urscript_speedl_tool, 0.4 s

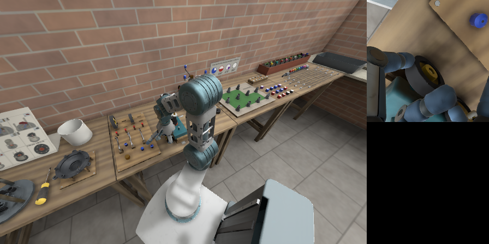R -107 649 483, -3 99 10, -45 -10 89, 62, tips 0 -40 156, 126 0 136, 0 41 158, 24 0 98. Base. Head -54 46. Camera 1557, 0 72 69, 100 0 0

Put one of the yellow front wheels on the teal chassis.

speedl(in_tool([-0.023, 0.001, 0.001, 0.00, 0.00, 0.00]), a=5)
rq_move(181)
set_thumb([0.000, 0.000, 0.000])
set_index([0.000, 0.000, 0.000])
set_middle([0.000, 0.000, 0.000])
set_ring([0.000, 0.000, 0.000])
set_base([0.000, 0.000, 0.000])
set_head([0.00, 0.00])
